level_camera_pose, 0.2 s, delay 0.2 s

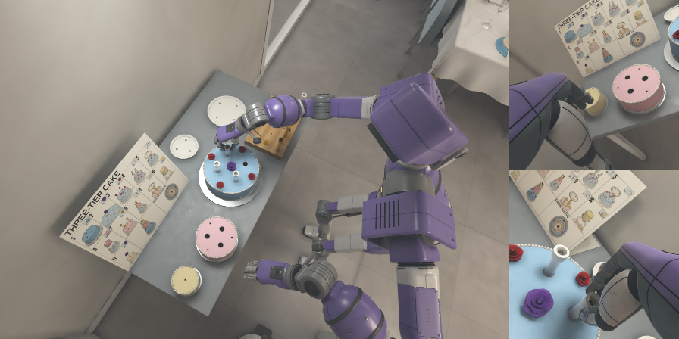R -24 1021 586, 0 100 0, -100 0 -6, 18, tips 17 28 124, 21 62 126, 4 59 125, -11 43 56. L 116 919 103, 0 100 0, 98 0 -21, 96, tips 15 12 123, 21 -106 124, 4 -106 125, -13 -107 122. Base. Camera 1901, 8 90 43, 100 -8 0
R494755396500600500400500494018t500500500i500500500m500500500r500500500 L529730276500600500598500479096t500500500i500500500m500500500r500500500 B500500500

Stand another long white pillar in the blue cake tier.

R496743399500600500400500495035t499491499i500512499m501512500r500499504
